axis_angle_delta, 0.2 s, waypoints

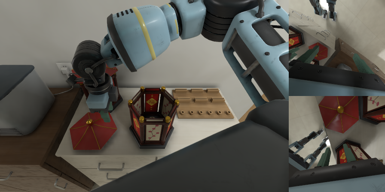R 407 -18 216, 0 0 -100, 92 -39 0, 41. L 269 226 372, 0 0 -100, 0 100 0, 110. Base. Head -23 46. Camera 109 -31 578, 64 -27 -72, -39 -92 0

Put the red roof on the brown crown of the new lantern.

right position: 3.2 3.6 -2.7; rotation: -0.67 -0.73 -0.12 0.4; gripper: 4.4
left position: 0.0 0.0 0.0; rotation: -0.92 0.40 -0.01 0.1
base: 0.0 0.0 0.0
head: 0.1 0.0
